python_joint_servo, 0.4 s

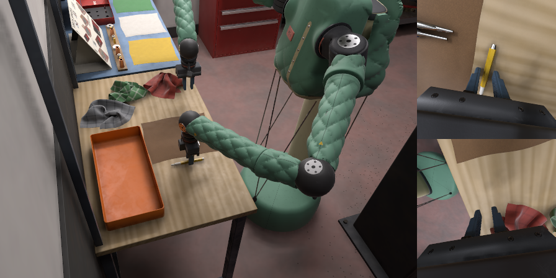R joints 91 49 -109 128 -102 75 -9, 579 -156 932, 0 0 -100, 100 0 0, 24. L joints 73 53 -92 113 74 -80 61, 681 234 872, 0 0 -100, 2 100 0, 27. Torso joints 737. Base. Camera 967 1176 2011, -25 -65 -72, -95 31 5
right.servo_j([1.591, 0.847, -1.911, 2.232, -1.774, 1.307, -0.162])
right.gripper.move(0.024)
left.servo_j([1.272, 0.921, -1.599, 1.979, 1.293, -1.398, 1.068])
left.gripper.move(0.027)
torso.move(0.737)
base.move(0.000, 0.000, 0.000)

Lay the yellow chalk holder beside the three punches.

right.servo_j([1.591, 0.847, -1.911, 2.233, -1.775, 1.307, -0.162])
left.servo_j([1.265, 0.919, -1.601, 1.978, 1.284, -1.392, 1.067])
